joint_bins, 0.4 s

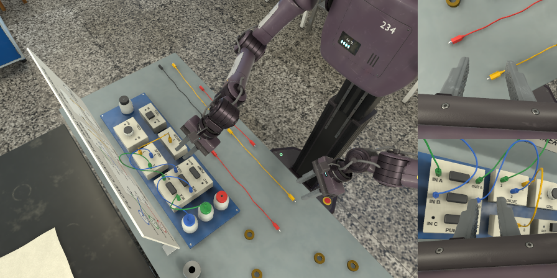R joints 26 20 -37 95 1 -86 18, 611 -161 221, 53 -26 -81, 17 -90 40, 23. L joints 30 71 -76 132 -20 -43 77, 364 144 151, 47 -28 -84, -51 -86 0, 46. Torso joints 919. Base. Camera 831 253 1046, -32 -41 -85, -80 60 1

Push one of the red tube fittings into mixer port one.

109 160 148 144 62 118 45 54 128 128 128 128 128 128 128 107 128 128 128 128
